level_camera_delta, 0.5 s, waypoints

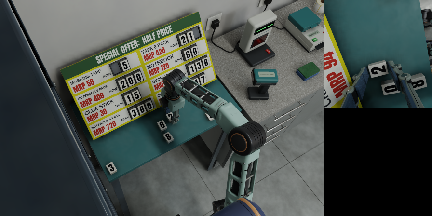R 61 1302 686, 0 100 0, 48 0 -88, 50. Base. Camera 1334, 1 87 48, 100 -2 0

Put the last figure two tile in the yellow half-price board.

R500501500500500500482 B500500500
